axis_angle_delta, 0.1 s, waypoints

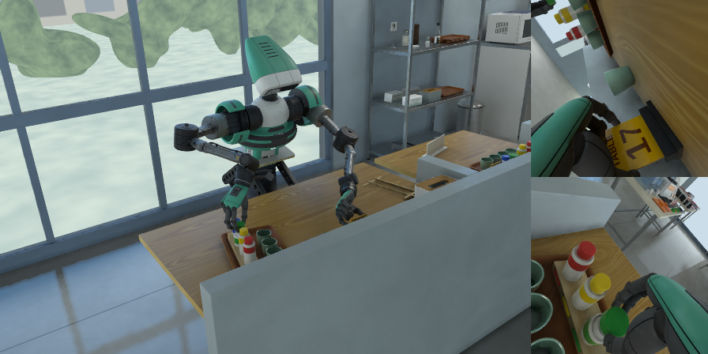R 575 -474 111, -1 0 -100, 37 -93 0, 34, tips 15 21 124, 24 70 125, 6 70 125, -10 43 56, -22 41 51. L 770 -96 70, 95 -5 -30, 6 100 1, 45, tips 15 -5 124, 15 -86 125, 6 -45 63, -10 -43 56, -22 -42 51. Base. Camera 1890 -1164 913, -78 48 -39, 54 84 -6

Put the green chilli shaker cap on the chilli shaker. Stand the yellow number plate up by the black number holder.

right position: -0.2 0.2 -2.0; gripper: 2.0; thumb: 0.1 1.5 -0.3; index: -0.1 -0.8 -0.2; middle: 0.1 -0.7 -0.2; ring: 0.0 0.0 0.0; little: 0.0 0.0 0.0
left position: 0.0 0.0 0.0; rotation: 0.18 0.98 -0.09 0.8; gripper: 3.0; thumb: 0.0 -0.9 0.0; index: 0.1 0.9 0.0; middle: 0.0 0.1 0.0; ring: 0.0 0.0 0.0; little: 0.0 0.0 0.0
base: 0.0 0.0 0.0
